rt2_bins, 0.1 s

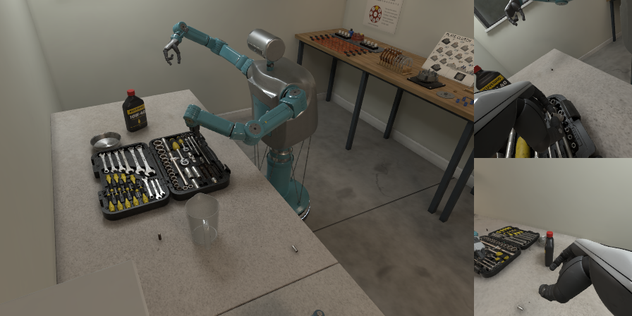R 520 -393 1141, -5 62 -78, 100 8 0, 21, tips 15 22 124, 15 72 125, 6 44 74. L 570 73 923, -20 -5 -98, -4 100 -4, 0, tips 18 -35 106, 19 -56 108, 7 -43 65. Base. Camera 1024 1474 1807, -36 -74 -57, -90 43 1

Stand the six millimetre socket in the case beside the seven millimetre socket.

0 128 128 128 128 128 128 201 128 128 128 128 128 128 128 128 128 129 124 124 128 129 126 255 128 128 128 128 128 128 128 128 128 128 128 128
